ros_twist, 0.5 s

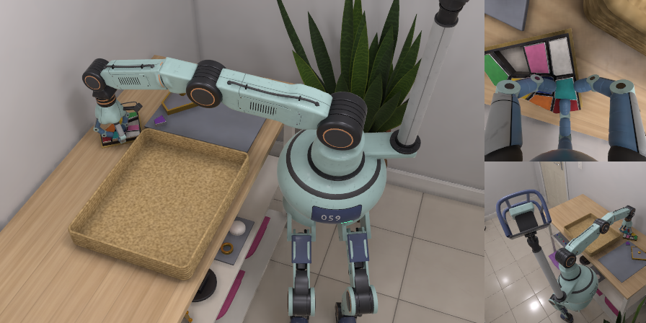R -251 -681 18, -3 2 -100, 89 -46 -4, 28, tips 0 -24 133, 20 11 133, -17 9 132. Base. Camera 1107 -228 1241, -71 -3 -71, 0 100 -4

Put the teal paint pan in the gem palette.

twist: {linear: {x: 0.000, y: 0.000, z: 0.000}, angular: {x: 0.00, y: 0.00, z: 0.00}}
gripper: {position: 0.035}
thumb: {thumb_x: 0.000, thumb_y: -0.032, thumb_z: 0.017}
index: {index_x: 0.033, index_y: 0.029, index_z: 0.022}
middle: {middle_x: -0.019, middle_y: 0.011, middle_z: 0.007}
cmd_vel: {linear: {x: 0.000, y: 0.000}, angular: {z: 0.000}}
